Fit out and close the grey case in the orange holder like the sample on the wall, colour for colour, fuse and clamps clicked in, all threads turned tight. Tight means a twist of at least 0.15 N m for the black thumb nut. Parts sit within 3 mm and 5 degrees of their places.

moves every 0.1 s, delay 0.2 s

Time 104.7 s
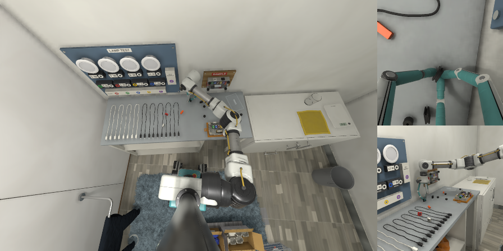C570 R503755401494600502539501592006t500487699i504505699m494505698e560682318

R529470471501493500500
R541475459500490501500i493490496m505493498
R552483451500488501500
R562491445499486501500e562505475
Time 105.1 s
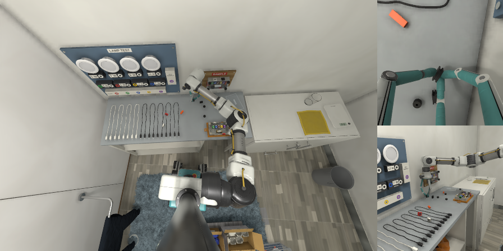C570 R511746396495600502536500593006t500487699i504505699m494505698e570679318

R568496443499486500500e563504469
R571500442498486500500i494489496e562502464
R571501441498487500500e559501460
R571501442498487500500e556498456
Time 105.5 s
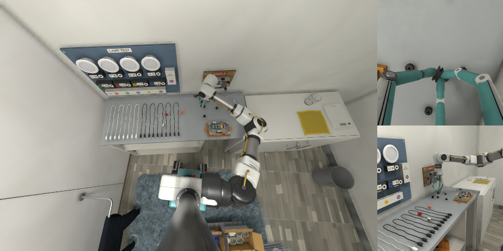C570 R530742380493600502521500598006t500486699i504504699m494504698e595681308

R568501444499487500500
R563500448499488500500i494490496m503494497
R552502456499490500500
R539503467499492500500
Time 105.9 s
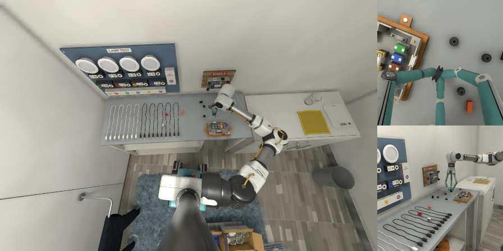C570 R552742361493600500506500600005t500486699i505504699m494504698e617680291

R525506478
R513506488499497500500t500511496i495489496m503494498
R505506494
hold
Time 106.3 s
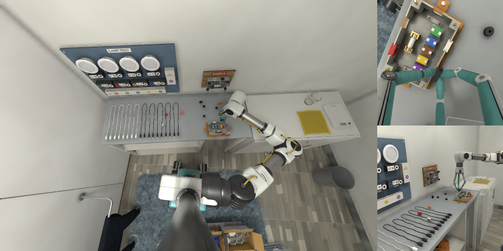C570 R565743351493600499498501600006t500486699i505504699m494504698e629678277

hold
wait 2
R499500499499500500500
R499501500498498500500i495490497m502493499
R499502500497497500500
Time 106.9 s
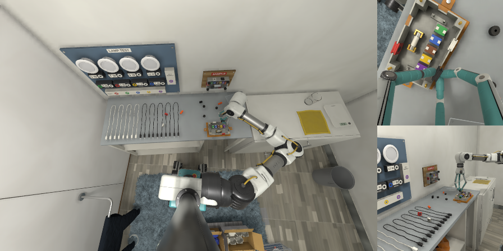C570 R566745350493600498497502600006t500486699i505504699m494504698e630678275

R498503501496497500500
R498504500497498500500
R498506500
R499507499
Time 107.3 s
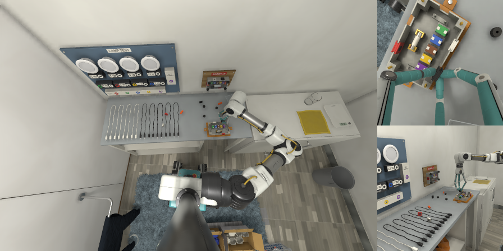C570 R566745350493600495494505600006t500486699i504503699m493503698e629678277

R499508499
R499508499
R499508498
R500508498
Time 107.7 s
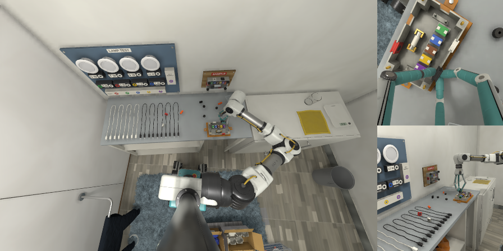C570 R566747351493599493494506600006t500486699i504503699m493503698e628679278

R500507499
R499508499
R499507499
R499506499
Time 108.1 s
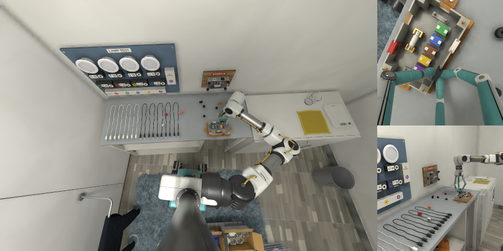C570 R566749351493599493493506600006t500486699i505503699m493504698e628680277

hold
hold
hold
Ri496492497
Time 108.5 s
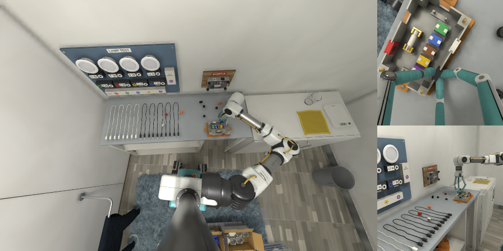C570 R565751351493599493493506600006t500486699i505503699m493503698e627681277

R500501498t500505498i498496499m501497499
Rt500499500i501500500m499500500
hold
Rt500499500i502501500m498501500
R499499499t500498500i502501500m497501500
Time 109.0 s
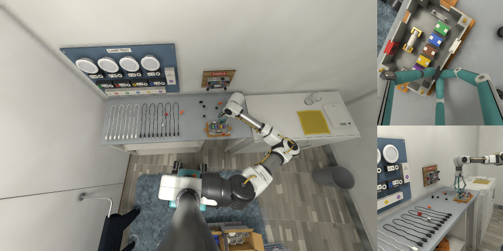C570 R566751351493599493493506600007t500485699i505504699m493504698e628681277

R499497499t500499500i501500500m499500500
R497490501t500495500i508503500m492503500
R494483504501499499500t500497500i510504500m493504501
R486478512501498497500t500499500
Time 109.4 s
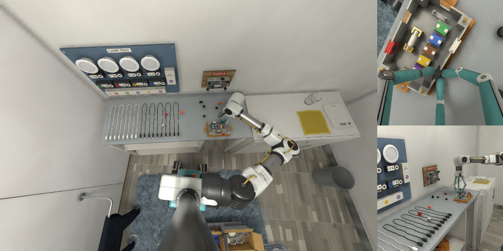C570 R566751351493599493494506600012t500482699i507505699m491505698e628681277

R476478522502498495500m497502501
R463484535503497492500e452498558
R452490546504496489500e437498567
R443495554504494487500e423497572
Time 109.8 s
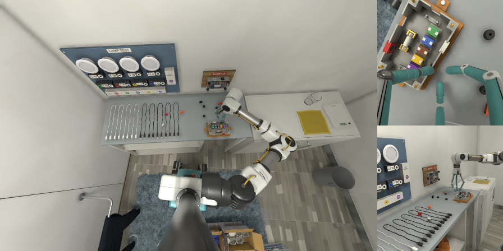C570 R561744356496600494492505600025t500480699i517509699m484509699e624679283

R438498558505494486500e411496571
R436500559505494486500e403493565
R437500559505494486500
R442500554505494487500
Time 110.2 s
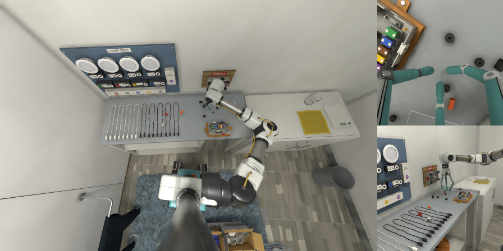C570 R544743374510599498486503599026t500481699i517509699m483509699e605678302

R449500547504495488500
R462503535503496491500
R475505523503497494500
R488506512
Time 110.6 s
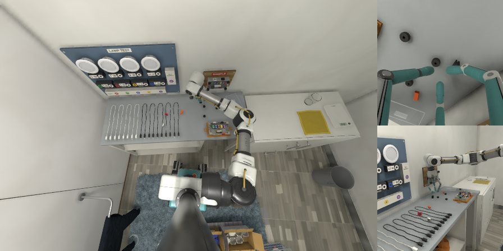C570 R527743392525597503481502598026t500481699i517509699m483509699e577675317

R496506504
R500504500
R501503498500500500500
hold
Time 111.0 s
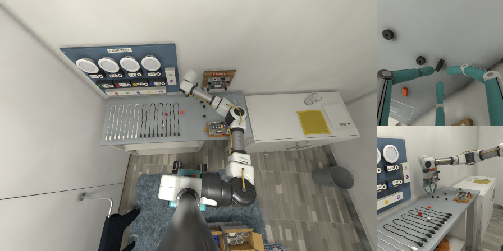C570 R523744397528596506479500598026t500481699i517509699m483509699e566674320

hold
R499501496
hold
R499503496
R500508496500498500500
R501514497
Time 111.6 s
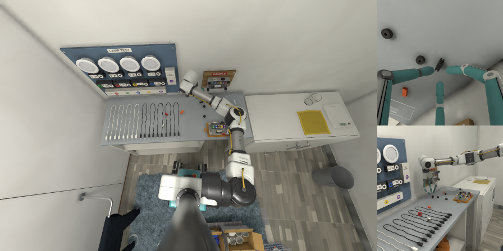C570 R523745398529596505480501598026t500481699i517509699m483509699e565674320

R503520497500497500500
R504523498
R505522497
R504518497t500504500i496498500m504498500
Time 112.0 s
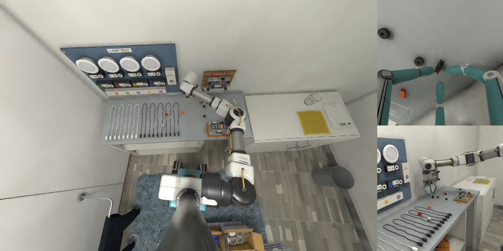C570 R524748398529596506478501598026t500481699i517509699m483509699e565676319

R503513497
R501508497t500504500m504498500
Rt500504500i496498500m504498500
R498502496t500504500m504498500
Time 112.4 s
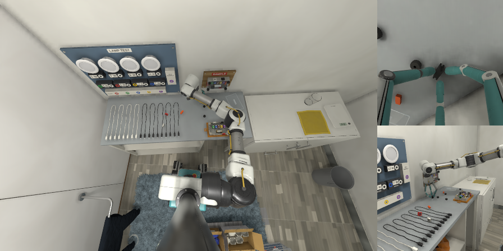C570 R526755398529596506477501597019t500484699i514508699m486508699e565679319

Rt500505500i496498500m504497500
Rt500499500i496497500m500499500
Ri496497500m499500500
Ri496496500
